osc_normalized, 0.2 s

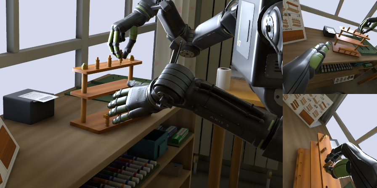R 438 -184 214, 8 7 -99, 91 40 10, 4, tips 14 38 124, 24 57 125, 6 57 125, -10 43 56, -22 42 51. L 336 203 158, -34 -74 -58, -93 37 7, 30, tips 56 -104 74, 27 -144 96, 4 -153 102, -18 -145 97, -40 -123 85. Base. Camera 372 1247 469, 0 -97 -26, -100 -1 6

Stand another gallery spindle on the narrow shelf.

[-0.002, -0.002, -0.006, 0.000, 0.000, 0.000, 1.00, 0.000, 0.000, 0.000, 0.000, 0.000, 0.000, 0.000, 0.000, 0.000, 0.000, 0.000, 0.000, 0.000, 0.000, 0.000, 0.000, 0.000, 0.000, 0.000, 0.000, 0.000, 0.38, 0.000, 0.000, 0.000, 0.000, 0.000, 0.000, 0.000, 0.000, 0.000, 0.000, 0.000, 0.000, 0.000, 0.000, 0.000, 0.000, 0.000, 0.000]
